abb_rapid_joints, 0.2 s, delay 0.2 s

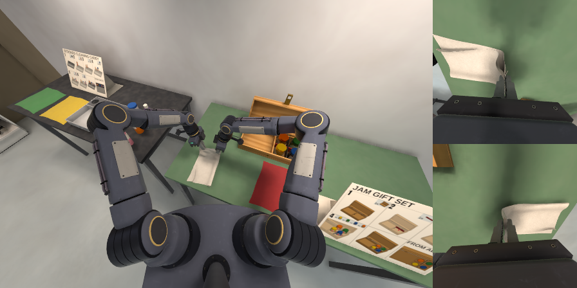R joints 15 69 47 92 -69 56 -16, 492 -11 80, 0 22 -98, -98 21 5, 9. L joints 12 60 26 84 -31 50 -75, 514 76 81, -11 -32 -94, 98 -21 -5, 2. Torso joints 585. Base. Head 0 55. Camera 46 0 788, 57 0 -82, 0 -100 0
T_ROB_R: MoveAbsJ [14.9,69.2,46.9,91.6,-68.7,56.1,-16.1], vmax, fine, tool0;
T_ROB_R: g_MoveTo 8.6;
T_ROB_L: MoveAbsJ [12.5,60.2,26.2,84.5,-31.3,49.6,-75.0], vmax, fine, tool0;
T_ROB_L: g_MoveTo 2.5;
Set_torso [584.8];
Set_base [0.0,0.0,0.0];
Set_head [-0.1,55.1];

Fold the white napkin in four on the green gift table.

T_ROB_R: MoveAbsJ [11.1,64.1,46.9,107.2,-73.8,51.8,1.6], vmax, fine, tool0;
T_ROB_R: g_MoveTo 0.0;
T_ROB_L: MoveAbsJ [17.5,49.2,26.5,103.8,-32.1,40.7,-72.8], vmax, fine, tool0;
T_ROB_L: g_MoveTo 0.0;
